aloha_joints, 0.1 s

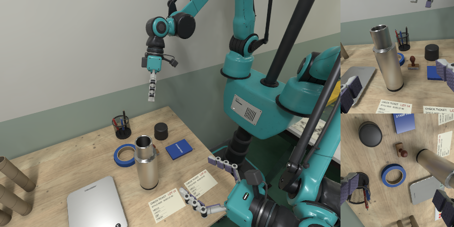R joints 1 23 128 14 74 24, 603 -130 265, 26 24 -93, 40 86 33, 116. L joints 28 59 144 74 102 88, 632 218 229, 26 -92 -28, -96 -28 3, 116. Torso joints 337. Camera 814 380 645, -39 -66 -65, -87 50 1
[0.494, 1.027, 2.511, 1.288, 1.777, 1.532, 1.00, 0.009, 0.394, 2.236, 0.250, 1.298, 0.410, 1.00, 0.337]

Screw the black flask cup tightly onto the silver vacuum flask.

[0.429, 1.131, 2.501, 1.264, 1.728, 1.533, 1.00, -0.032, 0.524, 2.353, 0.158, 1.398, 0.157, 1.00, 0.337]
